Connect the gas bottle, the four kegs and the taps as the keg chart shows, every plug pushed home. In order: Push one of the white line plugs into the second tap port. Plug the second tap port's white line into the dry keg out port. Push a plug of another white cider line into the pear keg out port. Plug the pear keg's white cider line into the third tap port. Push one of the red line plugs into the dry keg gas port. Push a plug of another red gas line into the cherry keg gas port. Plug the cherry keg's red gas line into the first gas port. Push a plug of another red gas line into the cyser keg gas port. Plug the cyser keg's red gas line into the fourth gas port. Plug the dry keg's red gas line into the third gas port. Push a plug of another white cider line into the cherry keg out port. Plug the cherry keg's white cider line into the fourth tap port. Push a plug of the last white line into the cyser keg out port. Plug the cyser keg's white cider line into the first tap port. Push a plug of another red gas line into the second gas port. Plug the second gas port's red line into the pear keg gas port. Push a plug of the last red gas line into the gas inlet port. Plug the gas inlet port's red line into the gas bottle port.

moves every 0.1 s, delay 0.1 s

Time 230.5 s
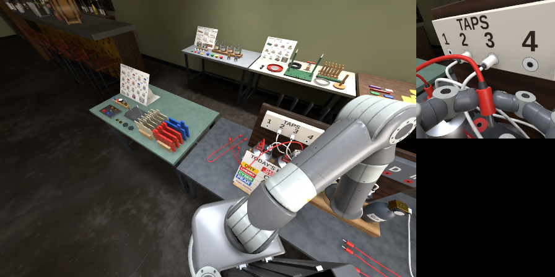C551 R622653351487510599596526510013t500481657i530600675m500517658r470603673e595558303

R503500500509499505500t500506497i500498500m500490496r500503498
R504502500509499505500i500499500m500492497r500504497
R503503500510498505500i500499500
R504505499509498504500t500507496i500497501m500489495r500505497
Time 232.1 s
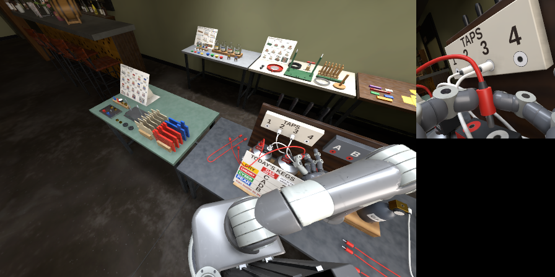C551 R625660350483476595591534525014t500481657i530592677m500517659r470605672e616580288

R499503500503505498500i500502499r500501499
R500505501505509497500t500507497m500490496r500498501
R499506501506511496500t500508496m500488495r500498501
R499507500505511496500t500510495i500501500m500486493r500497502
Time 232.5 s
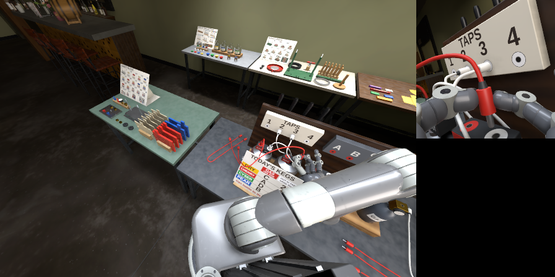C551 R625661350489472595593530520014t500481657i530593676m500517659r470606671e618583285

R500507500503507498500t500511494m500484492r500497502
R500506500t500512493m500482490r500497501e503509500
R500505500t500513492m500480488r500499500e502508502
R500505500m500480489e502507501
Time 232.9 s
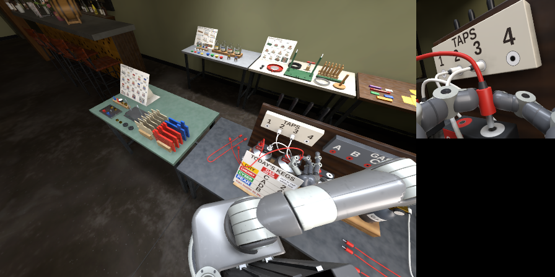C551 R625664350498468595596525511013t500481657i530595676m500517659r470601674e621588283

R500505500501500501500t500514492m500479489r500497501e502506500
R500505500r500496502
R500505500
R500505500r500496502
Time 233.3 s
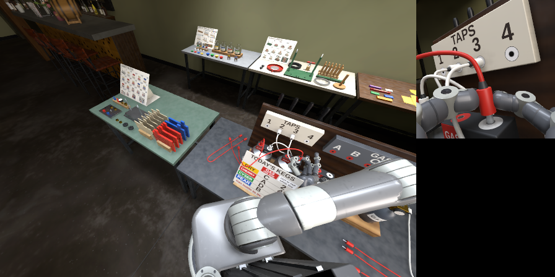C551 R625666350498467595596526511012t500481657i530595676m500517659r470599674e621590283

R499504500500500500500
hold
hold
R500501500t500511495m500484492r500499500
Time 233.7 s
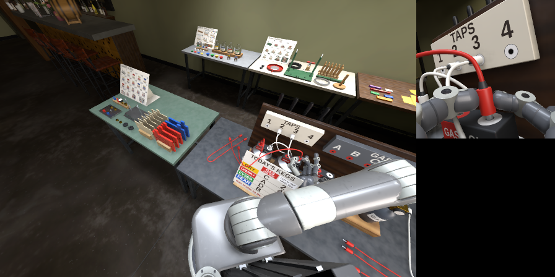C551 R625667350498468595596526511012t500481657i530594676m500517659r470596676e621590283

R499500500500500500500t500504499m500494498
R497498505496498500500t500499500m500500501r500501500
R496495511492496499500t500498500m500501500
R494493514489496498500t500496500m500502500
R493493514488496498500t500495500m500504499
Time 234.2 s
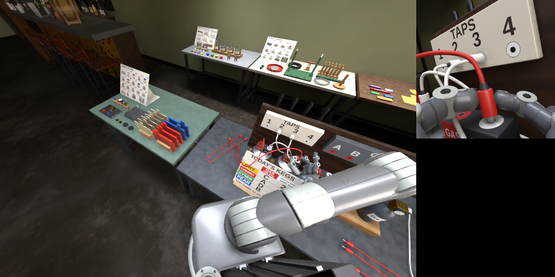C551 R624666352495474596596526512015t500480657i530594676m500518660r470597676e618585288

R493494511488496496500t500495500i500515492m500504500r500513492
R493494509488497493500i500517491r500516491
R494495505487497491500i500517490m500502501r500516490
R494496502487498489500t500499501i500516489r500515490
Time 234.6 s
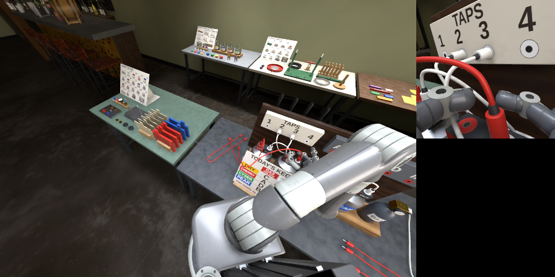C551 R621664357489493599597522512023t500476657i530605671m500522659r470606671e608573301

R497497499489499488500i500514490r500510492
R499499497490500487500i500510492r500510492
R500500495489502487500i500505496e474481514
R501499495489503488500i500503498r500504497
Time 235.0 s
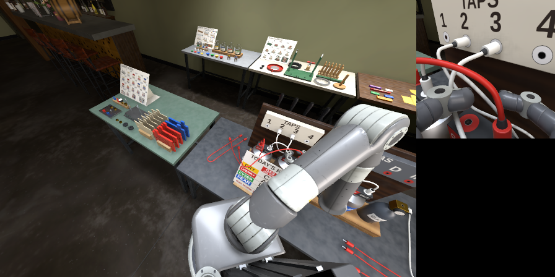C551 R620663357489515598599504511025t500474658i530622659m500523660r470622659e594561310

R503499496488505490500
R506500495488508492500
R507500495489511494500i500501499
R507501495490512496500r500502498
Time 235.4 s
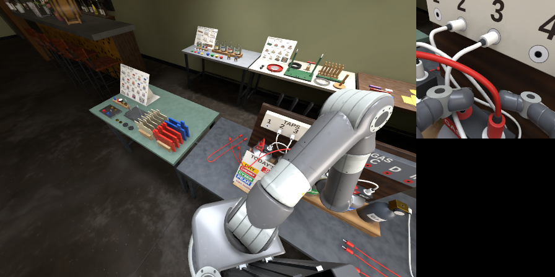C551 R622664354499531595600493504025t500474658i530624658m500523660r470623659e584555313

R506503493489510498500
R506504491487506501500
R505505491487502502500
R504506491487498502500r500503497
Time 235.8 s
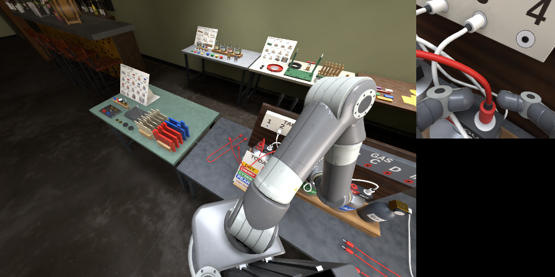C551 R625665351512546588599490492026t500474658i530623658m500523660r470623659e572549316

R503503494491498502500
hold
hold
hold
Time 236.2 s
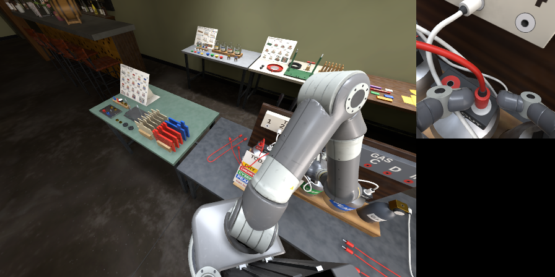C551 R626667348509557582599491494026t500474658i530623658m500523660r470622659e568547317

hold
Rt500505500m500495500r500502498
hold
Rt500505500m500495500
Rt500499500m500495500r500503497
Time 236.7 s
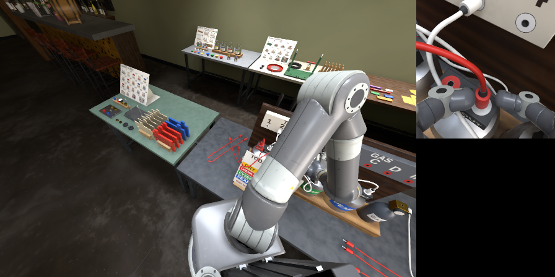C551 R626667348510557582599491494019t500478658i530623658m500519660r470622660e568547317

R500500500m500495500
Rm500495500
Rm500495500
Rt500504498i500501499m500496498r500503497
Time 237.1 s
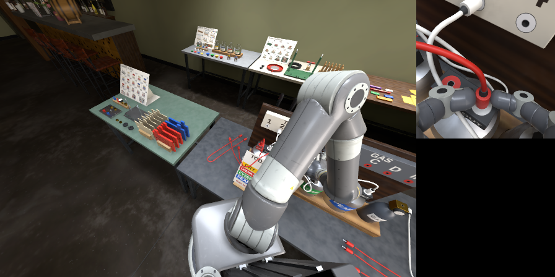C551 R626667348510557582599491494015t500476658i530623658m500515660r470621660e568547317

Rt500510495i500498502m500489493r500500499
Rt500515492i500494505m500482487r500496503
Rt500515492i500491507m500480487r500494505
R500498500t500515493i500491507m500479487r500494504
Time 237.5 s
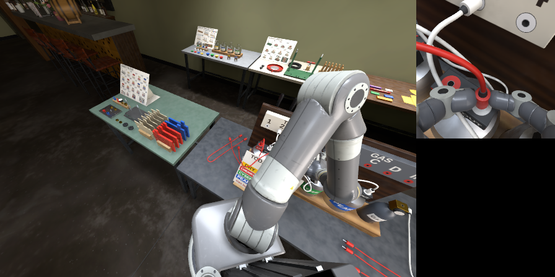C551 R626667348509557582599491494011t500479657i530619662m500513659r470615665e568547317

R500496500i500493505r500496503
R500494500r500496502
R500492500i500499500m500478486r500495503
R500492500
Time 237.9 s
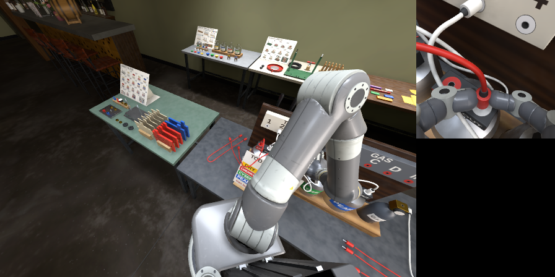C551 R626666348509557582599492494011t500479658i530607671m500513659r470610669e567546316

R500496499i500502498r500494504
R500499499
hold
hold
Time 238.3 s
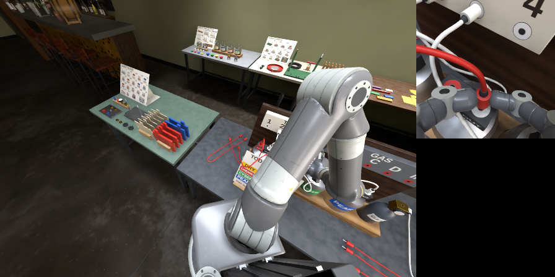C551 R626664348510557582599491494011t500479658i530602674m500513659r470604673e566544315

Rr500501499
hold
hold
Rr500498501
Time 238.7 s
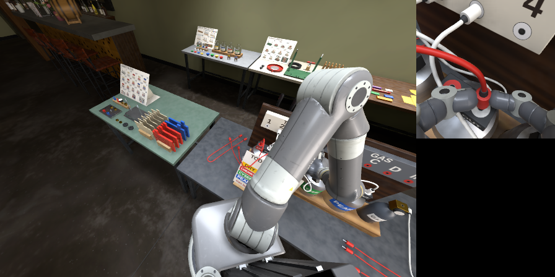C551 R626664348510557582599491494011t500479658i530602674m500513659r470603673e566544315

hold
R498499502
R493499505501501501500r500497501
R488499508502501502500
R487499509502501502500
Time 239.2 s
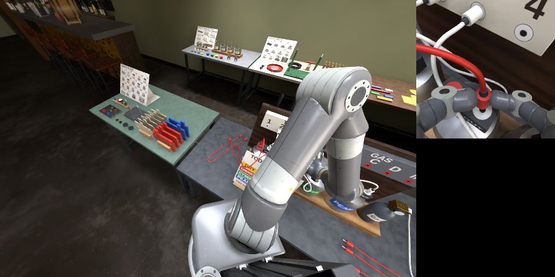C551 R625663349510557582599492494011t500479658i530602674m500513659r470601674e565544315

R488500509501501502500r500497501
R487500508501501502500r500496502
R487500508502501502500
R487500506501501501500
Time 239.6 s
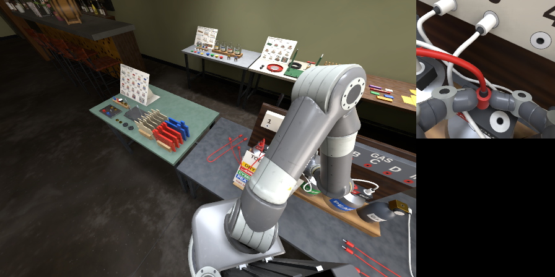C551 R619663353509555583600495492011t500479658i530602674m500513659r470597675e562543315

R489500504
R494500503
R499500501t500515492i500506496m500477486
hold
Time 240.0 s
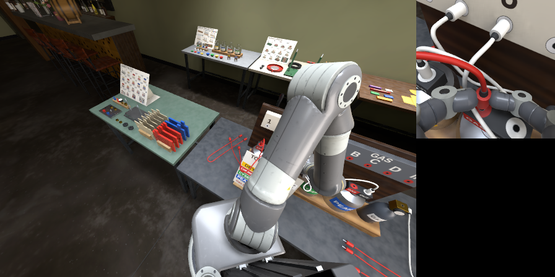C551 R615663355510554583600496491011t500479658i530602674m500513659r470595676e559542316

hold
hold
hold
hold
hold
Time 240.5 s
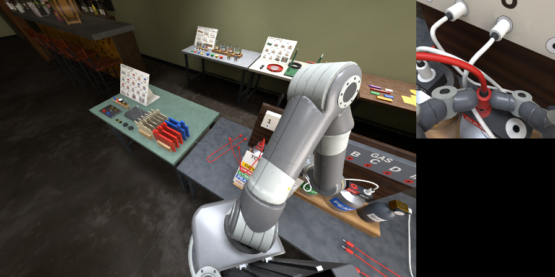C551 R615663355510554583600496491011t500480658i530603674m500513660r470595676e559542316

hold
hold
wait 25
R500500500501500501500
R500501499501501501500
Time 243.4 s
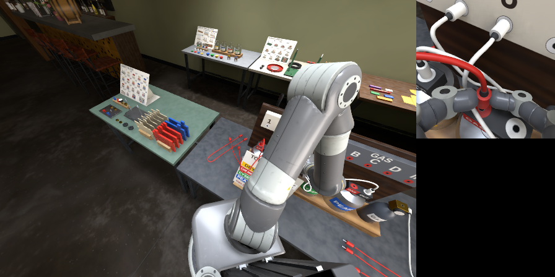C551 R615663355509554583600496491011t500480658i530603674m500514660r470595676e559542316

R500504499
R500506500
R500507500
R500506500
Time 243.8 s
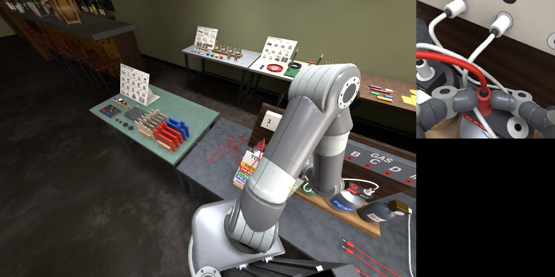C551 R615666355510554584599497490011t500480658i530603674m500514660r470595676e561544317

R500505500
R500505500
hold
hold
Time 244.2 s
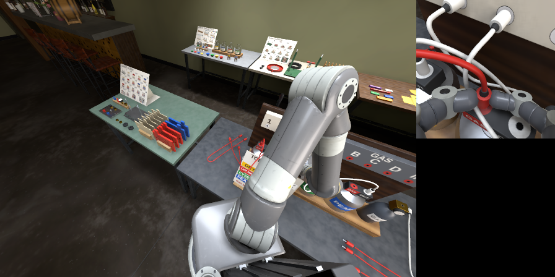C551 R615667355510554584599497490011t500480658i530603674m500514660r470595676e562545318

hold
R500503500
R500505500
R500507500
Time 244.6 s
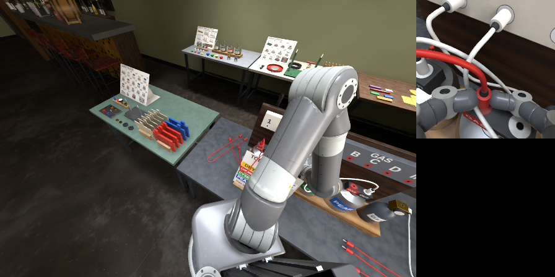C551 R615667356510553584599497490011t500480658i530603674m500514660r470595676e563545319

R500508500
R500509500
R500509500
R500507500
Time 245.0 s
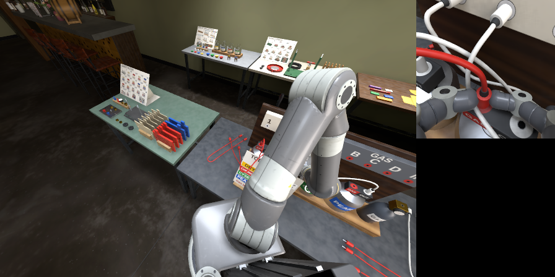C551 R615669356510553584599497490011t500480657i530603674m500514660r470595676e564547320

hold
R500503500
R500500500
R500499500
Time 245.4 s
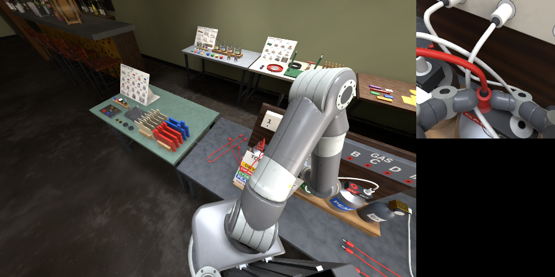C551 R615669355510554584599497490011t500480657i530603674m500514660r470595676e564546320

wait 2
R500499500t500513493i500507496m500479487r500502498
R500498500t500506497i500509494m500491494r500514492
R500497500t500496500i500516489m500506499r500517491
R500497500t500493501m500511500r500523486
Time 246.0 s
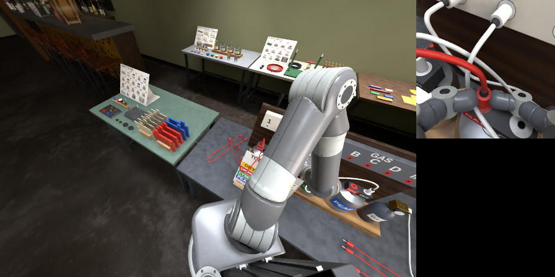C551 R615668355510554584599497490011t500480658i530607671m500514660r470602673e563546319

R500497500t500492501m500512500r500518487
R500498500t500493501i500505496m500508501
R500498499t500495500i500505496m500503500r500506495
R499495499i500505496r500505496
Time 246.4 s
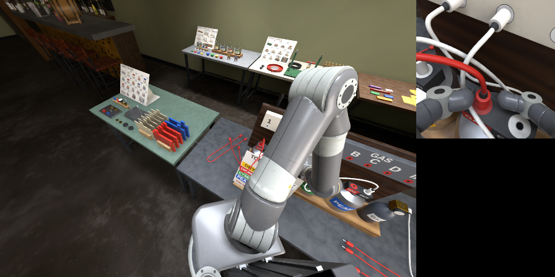C551 R615667355510554584599497490029t500473658i530617664m500525660r470621661e562545318

R499490498i500505496m500499500
R499484498i500505495
R500480498t500501500i500504496
R500477498t500502500i500504496
